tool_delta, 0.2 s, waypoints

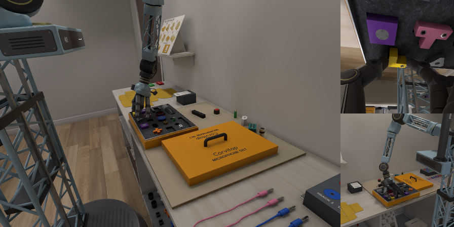R -242 409 1045, -38 90 -22, 47 -2 -88, 34, tips 0 -29 176, 30 112 166, 0 29 179, -30 113 166. Base. Camera 1242, -3 39 92, 100 9 0

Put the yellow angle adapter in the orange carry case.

R500499500502501499502t500499500i500501500m500501500r500500500 B500500500
